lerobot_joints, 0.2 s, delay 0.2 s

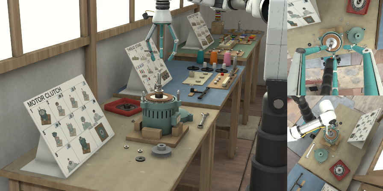R joints 88 56 -78 104 -89 100 2, 478 -222 343, 0 0 -100, -69 -72 0, 63, tips 0 -38 199, 33 19 200, -33 19 200. Torso joints 406. Base. Camera 59 1417 696, 28 -91 -29, -96 -29 1
{"j1.pos": 88.3, "j2.pos": 55.7, "j3.pos": -77.7, "j4.pos": 103.9, "j5.pos": -88.9, "j6.pos": 100.2, "j7.pos": 1.9, "grip.pos": 36, "thumb_x.pos": 0.0, "thumb_y.pos": -38.3, "thumb_z.pos": 199.2, "index_x.pos": 32.9, "index_y.pos": 19.4, "index_z.pos": 199.6, "middle_x.pos": -32.6, "middle_y.pos": 18.8, "middle_z.pos": 199.6, "t1.pos": 406.2, "forward.pos": 0.0, "left.pos": 0.0, "turn_left.pos": 0.0}

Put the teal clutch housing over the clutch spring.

{"j1.pos": 81.7, "j2.pos": 65.8, "j3.pos": -79.4, "j4.pos": 103.5, "j5.pos": -93.1, "j6.pos": 93.3, "j7.pos": 0.2, "grip.pos": 36, "thumb_x.pos": 0.0, "thumb_y.pos": -38.7, "thumb_z.pos": 199.2, "index_x.pos": 33.2, "index_y.pos": 19.6, "index_z.pos": 199.6, "middle_x.pos": -32.9, "middle_y.pos": 18.8, "middle_z.pos": 199.6, "t1.pos": 405.8, "forward.pos": 0.0, "left.pos": -0.1, "turn_left.pos": 0.0}
